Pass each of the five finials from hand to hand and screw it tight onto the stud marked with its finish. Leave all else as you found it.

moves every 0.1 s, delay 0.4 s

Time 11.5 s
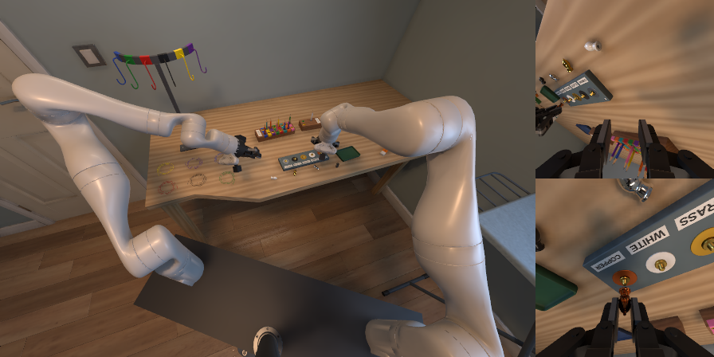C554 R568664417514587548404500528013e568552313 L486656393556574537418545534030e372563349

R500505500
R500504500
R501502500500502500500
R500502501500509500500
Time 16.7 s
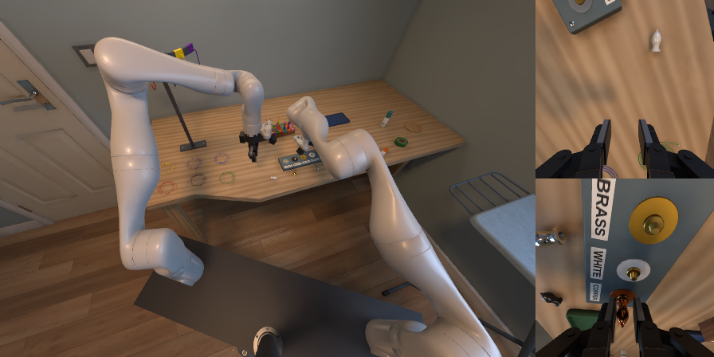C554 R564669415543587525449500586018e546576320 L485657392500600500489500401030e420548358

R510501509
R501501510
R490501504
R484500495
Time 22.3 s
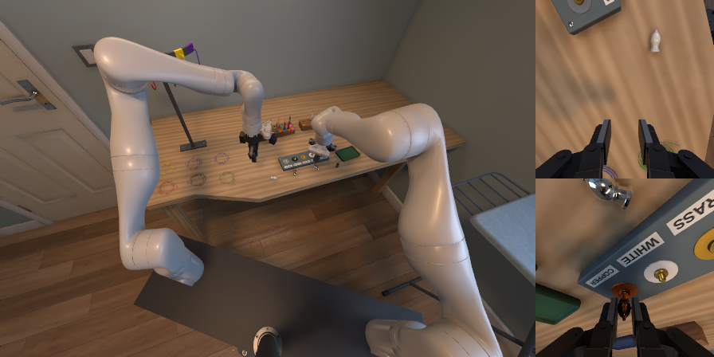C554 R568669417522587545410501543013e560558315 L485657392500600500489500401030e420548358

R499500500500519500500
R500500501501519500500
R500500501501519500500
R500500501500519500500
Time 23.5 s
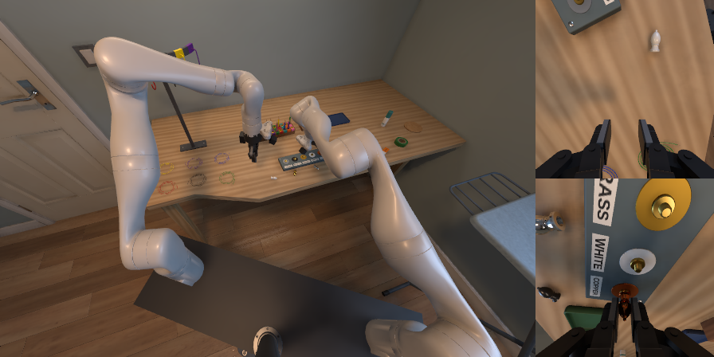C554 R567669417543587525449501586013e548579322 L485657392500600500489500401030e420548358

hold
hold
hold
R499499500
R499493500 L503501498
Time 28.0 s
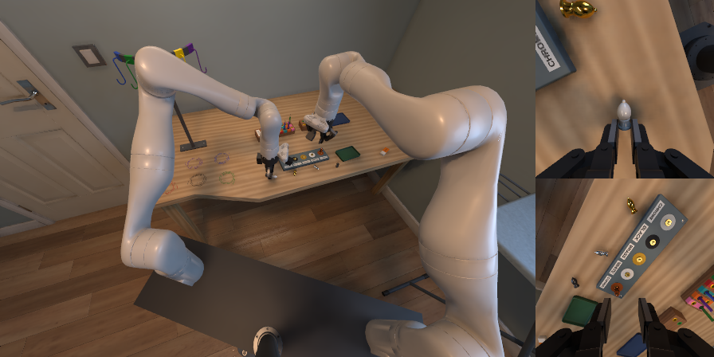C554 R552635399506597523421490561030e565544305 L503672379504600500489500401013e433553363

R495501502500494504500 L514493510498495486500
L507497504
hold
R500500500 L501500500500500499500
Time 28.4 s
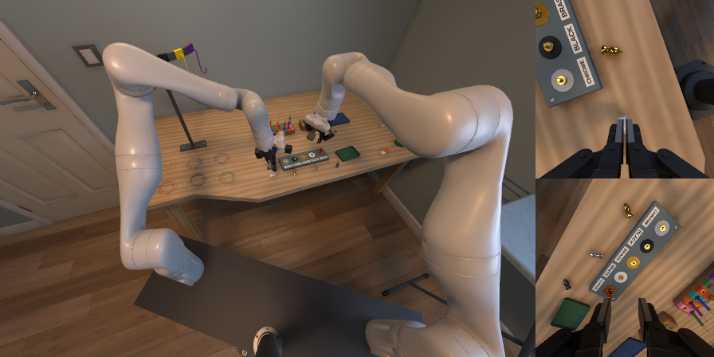C554 R550636400498597523417486554030e569544306 L510663383531595500499500400000e416554362

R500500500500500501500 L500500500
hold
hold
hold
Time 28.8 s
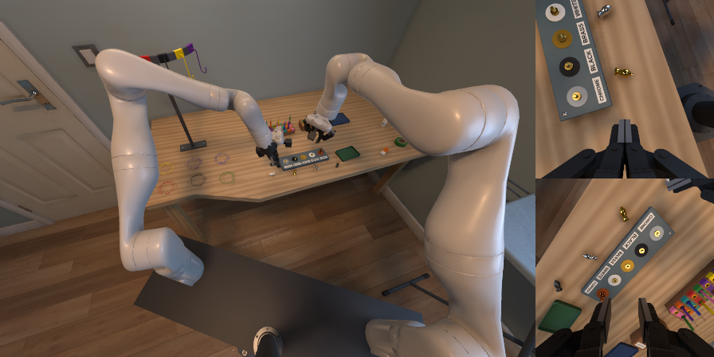C554 R549636400495597523415484551030e570544306 L513662384539592500502499400000e413556363

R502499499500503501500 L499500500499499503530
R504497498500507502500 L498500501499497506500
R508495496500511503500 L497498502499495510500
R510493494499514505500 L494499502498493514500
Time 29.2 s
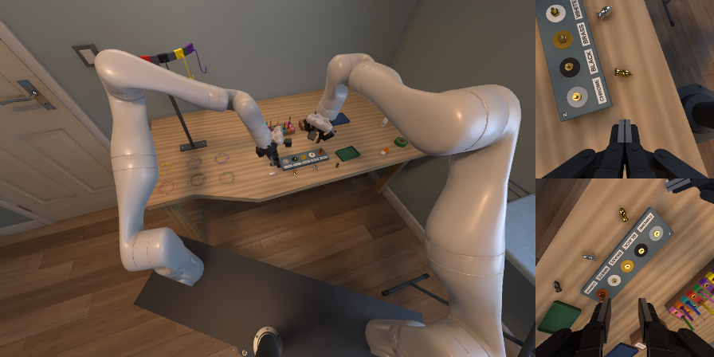C554 R549636400494597523416483551030e571544306 L513662384540592500502499400000e412556363

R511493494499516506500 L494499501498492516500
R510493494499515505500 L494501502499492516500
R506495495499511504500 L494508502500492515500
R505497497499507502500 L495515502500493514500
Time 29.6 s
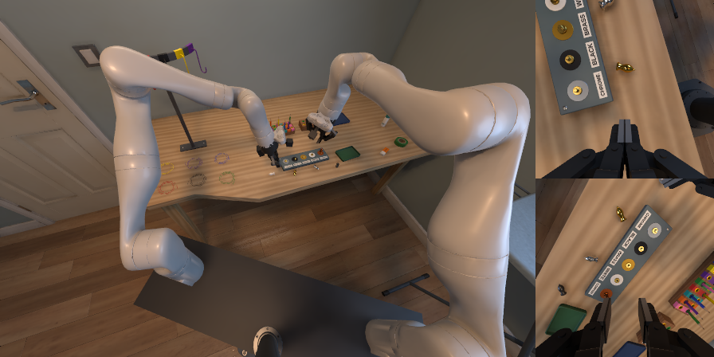C554 R551635399493597524424480561030e572541304 L511661385529596500508497400001e422552361

R503498499500503501500 L497518501500496510500
R500500500500501500500 L499517500
L499511499500499501500
hold
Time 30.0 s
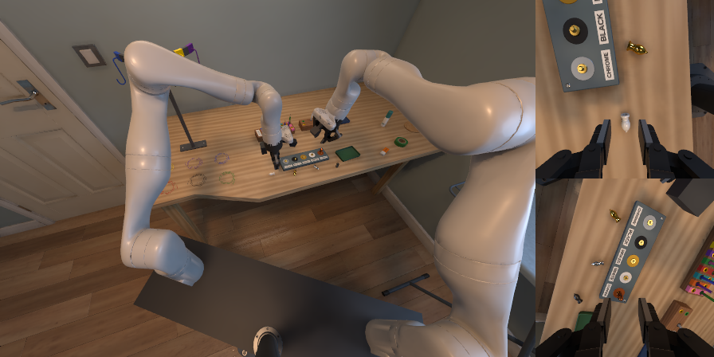C554 R555632396491597524438476575030e574539301 L509663386509600500519498402030e434550360

hold
hold
L501504500
L501509500500499501500
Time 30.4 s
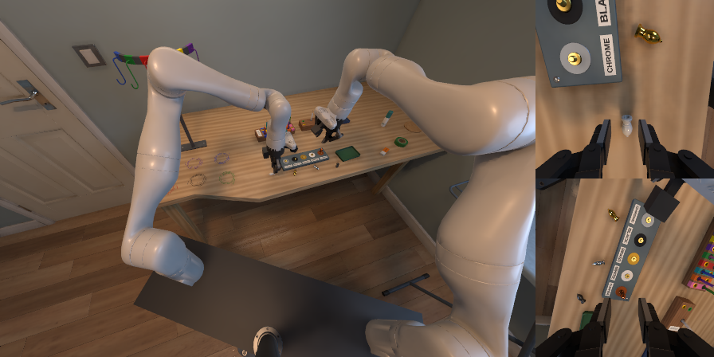C554 R555631396492597524441476577030e574539301 L508669386500600499523499403030e442554362

L501514499500498501500
L502514499
L501511498501499500500
L501506500
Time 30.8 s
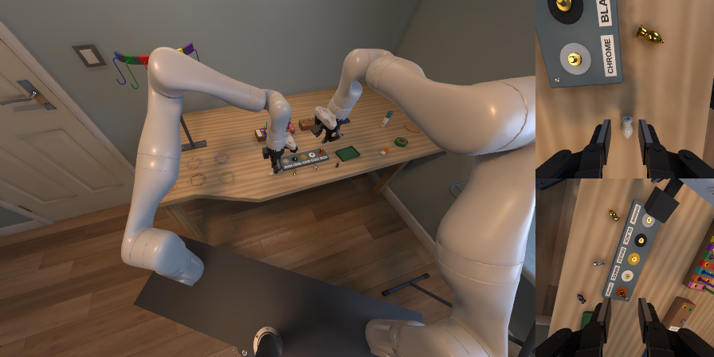C554 R555632396492597524440476577030e574539301 L508671386500600500524500403030e443554363

L501502500e499503503
hold
hold
L499500500500500500470
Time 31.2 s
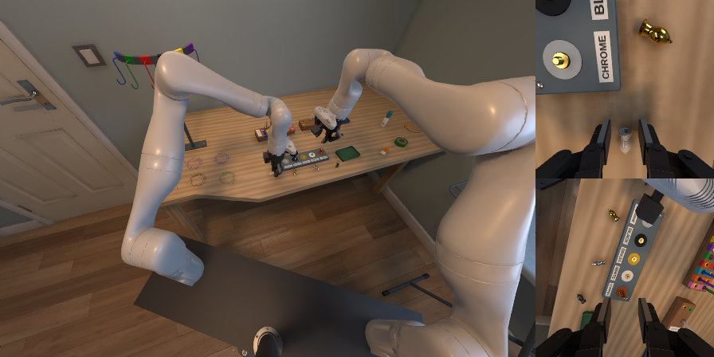C554 R555632396492597524440476577030e574539301 L508676385499600500526501403030e445556363

hold
hold
hold
hold
hold
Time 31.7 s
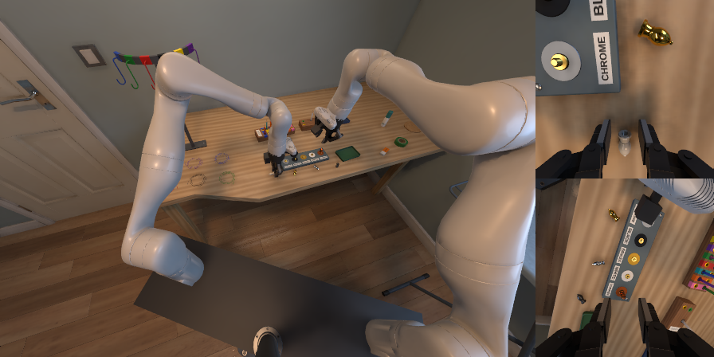C554 R555632396492597524440476577030e574539301 L509676385500600501526501403030e444557364

hold
hold
R499500500500502501500 L500491500501502500500
R498501501500505502500 L500482501504506500500
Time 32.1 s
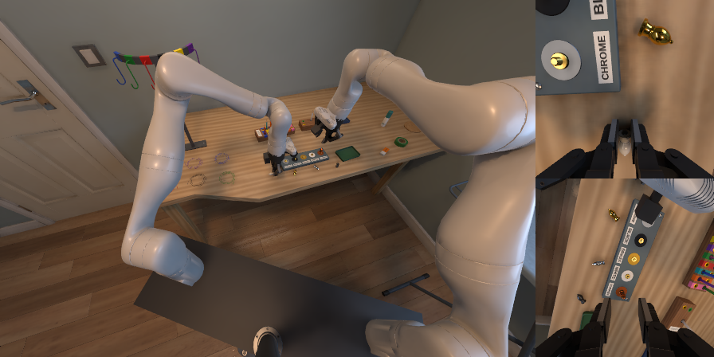C554 R555632396492597524440476577030e574539301 L509676385500600501526501403013e444557364

R497501501499509503500 L503477502507510500500
R496501502499513504500 L505481502508513501500
R495501502499514505500 L506485503510515502500
R495501502499515505500 L506489504511515502500
R495502502499515505500 L507493504511515503500
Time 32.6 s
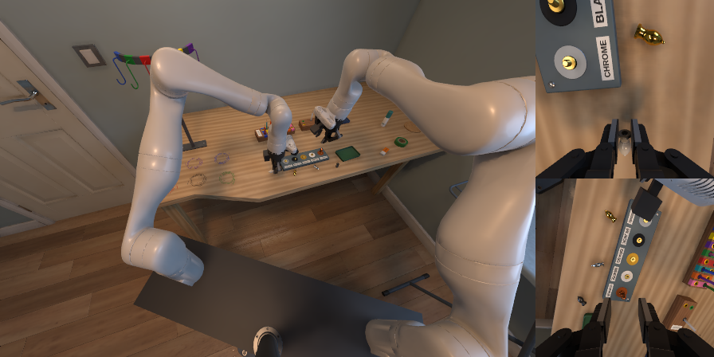C554 R555632397491597524447475581030e573539301 L509670386500600506518506402013e443552360

R494501502499515505500 L508494504511515503500
R496501503499515505500 L508495504510514504500
R495501503499515506500 L507495505510514505500
R495502502498515506500 L508495504511514505500
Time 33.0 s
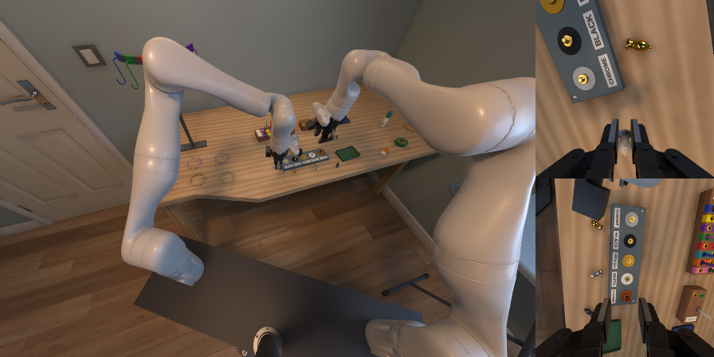C554 R553632397490596525467473590030e572539301 L511665387500598520497520402013e445547356

R494501502498515505500 L508495503511514505500e511495491
R495501502499515505500 L507495504511514506500
R495502502499514505500e493502500 L507496504511514507500
R496501502498514505500e493503501 L508495504511513507500
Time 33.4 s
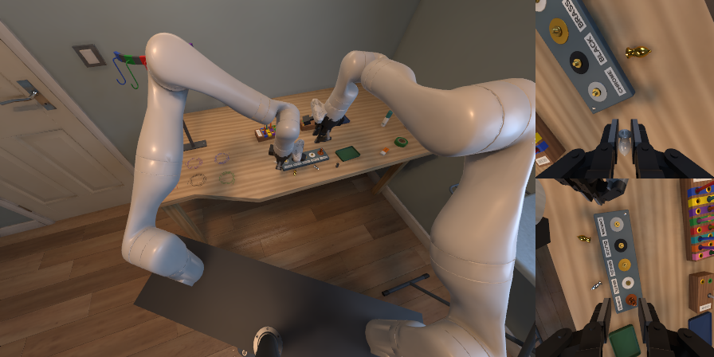C554 R550633399487596525495474596030e570540302 L515663389500593537471536411013e452543350

R495501502498515506500 L507495505510513508500
R496501503498515505500 L508495504510513508500
R496502503498515505500 L508495503511512509500
R494502502498515506500 L507495503511512509500
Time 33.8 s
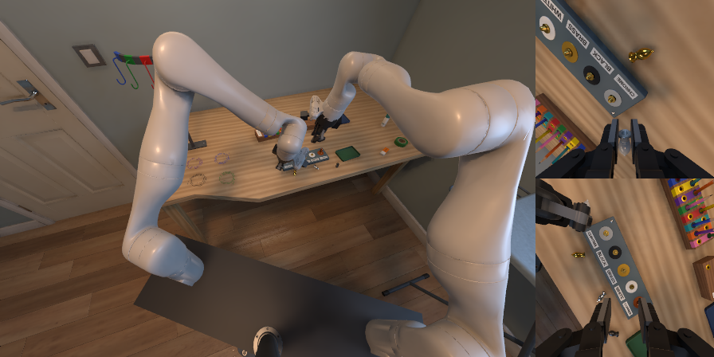C554 R548633399486596526516476596030e568541302 L518661391500586550451544424013e456542347

R495501502498515506500 L508495504511511510500
R495501502498514505500 L507496504511511510500
R495501502498514505500 L508496503511511510500
R495501502498515505500 L507495504511510511500
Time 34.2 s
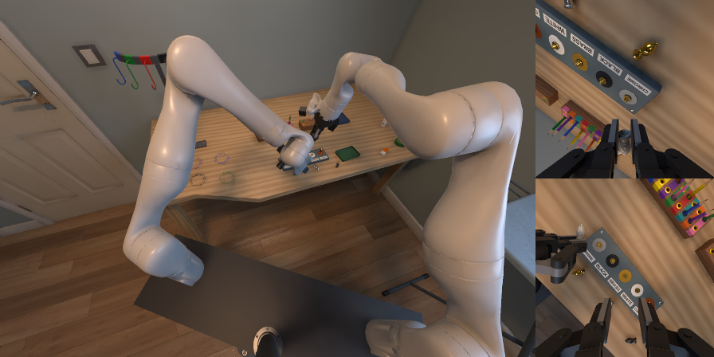C554 R546634400484595526540482590030e566542303 L521659393500578563432546443013e464542344

R496501503497515506500 L508495503511510512500
R494502502497514506500 L508496504511509512500
R496502502498515505500 L507496504511508512500
R495501502498515505500 L508495504511508512500
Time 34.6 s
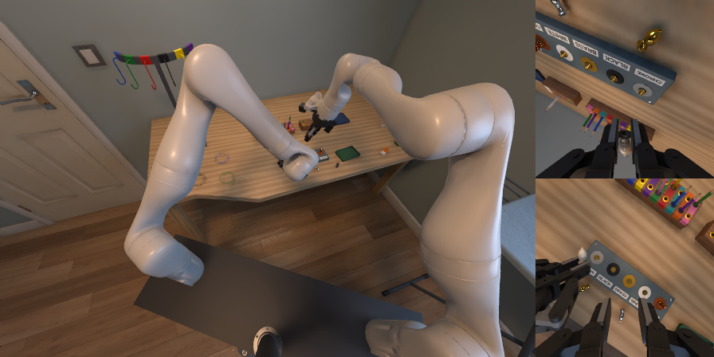C554 R544634401482595527561489579030e565543303 L525657395501566575417542464013e472544341

R495500502497514506500 L508495503511508513500e520513496
R495501503497514506500 L507496504511507513500
R496502503497515505500 L508495503511507513500
R495501502497515505500 L507495504511506514500
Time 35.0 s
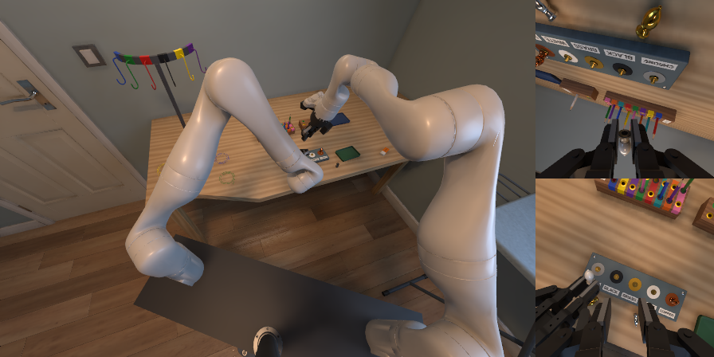C554 R542635402480594527578498562030e563544304 L528654397501553585406530482013e482547338

R495501502497514506500 L507495504511505514500
R495502502497513505500e494503500 L507495503511504513500
R496502502497512505500e493503500 L507496502510504513500
R496501501498508504500e496501500 L505497502507503510500
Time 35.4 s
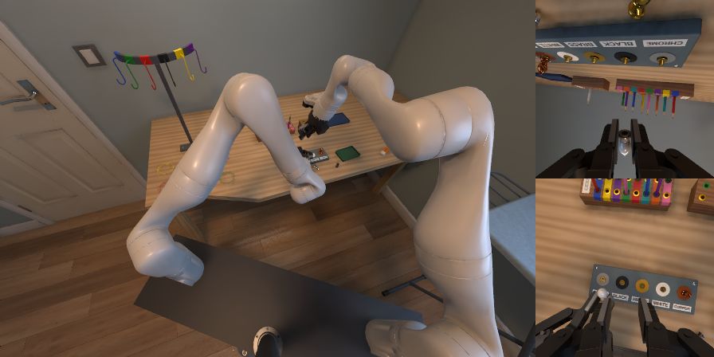C554 R540636404478594528590508543030e561545304 L532652398501539592401511497013e490553336

R500500501499505502500e499500499 L503498502504501506500
R499500500e500499499
R499500500500501500500
hold
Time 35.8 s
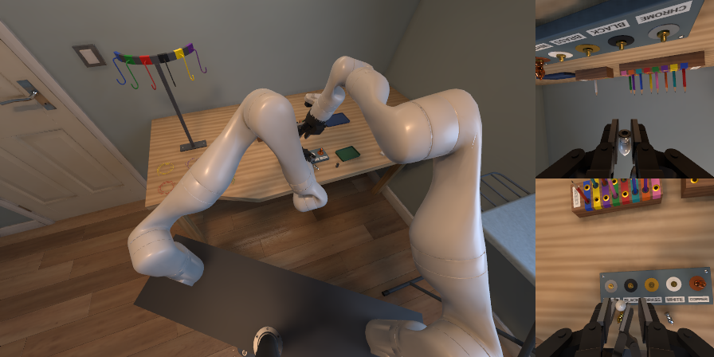C554 R537636404476593528595518524030e559547305 L535650400501525597401490504013e499559332

L500500500
hold
R500503499501500500500
R499508498502500499500
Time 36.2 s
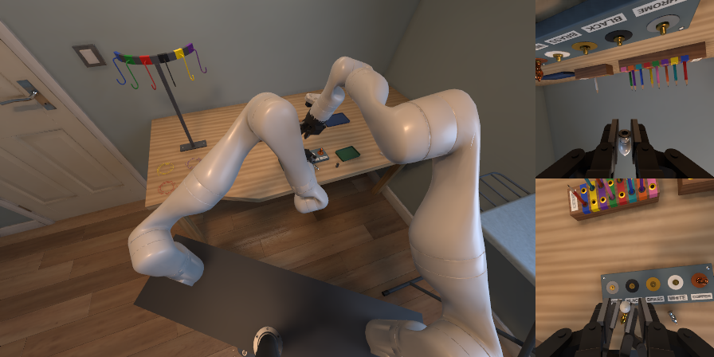C554 R537636404476593528596519521030e559547305 L535650400501523597401487504013e502561331

R498512497
R497513497501500500500
R499511498501500500500
R498507498
hold
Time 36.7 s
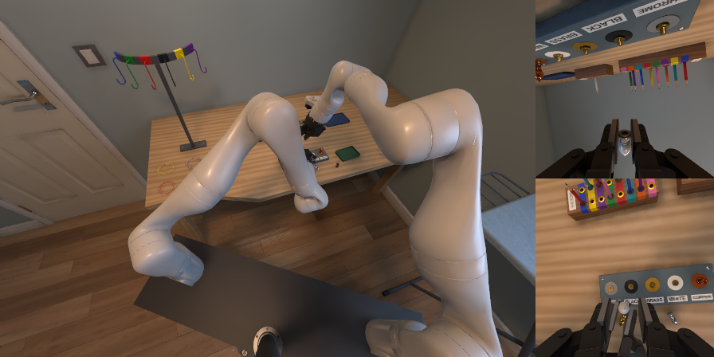C554 R537639404477593529596517521030e558546304 L535650400501523597401487504013e501561331

hold
hold
R501500501500500500470
hold
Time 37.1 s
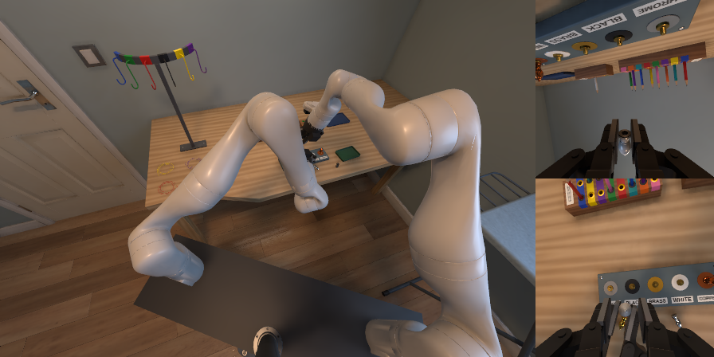C554 R536643403477592530596517521030e557546304 L535650400501523597401487504013e501561331

hold
hold
hold
hold
L500500500501500500500
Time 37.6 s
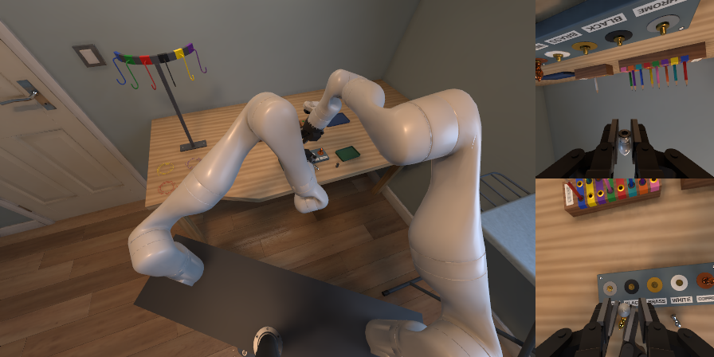C554 R536643403477592530596517521030e557546304 L535650400501523597401487504013e501561331

hold
hold
hold
L500500500500500500517
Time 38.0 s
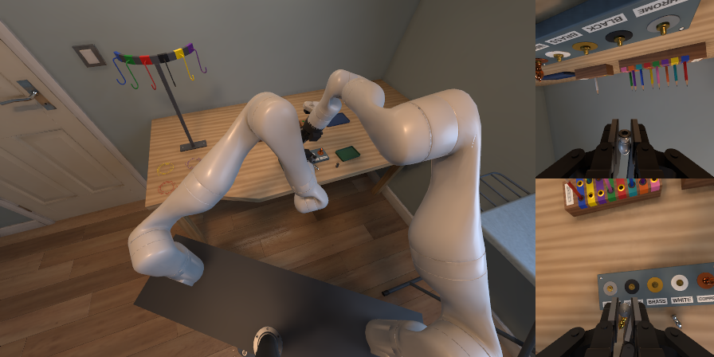C554 R536643403477592530596517521013e557546304 L535650400501522597401487504013e502561331

hold
hold
hold
hold
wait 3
